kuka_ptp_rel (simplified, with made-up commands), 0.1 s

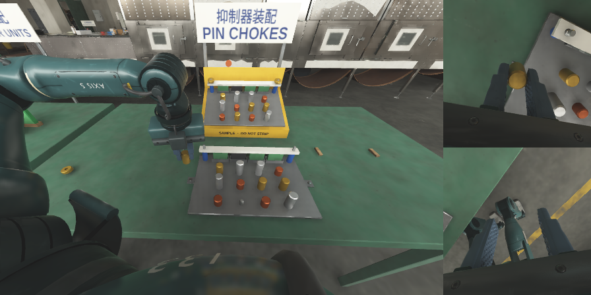R joints 138 70 -104 113 -63 112 63, 341 -330 1054, 0 0 -100, -30 -96 1, 50. L joints 122 62 -103 134 -79 93 102, 341 238 943, 16 11 -98, 53 -85 -1, 21. Torso joints 280. Base. Head 23 40. Camera 108 33 1217, 71 30 -64, 39 -92 0

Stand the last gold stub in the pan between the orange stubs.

L: PTP_REL {A1 -0.30, A2 -4.88, A3 1.22, A4 -0.22, A5 1.42, A6 -0.90, A7 5.00}
L: GRIP(0.4)
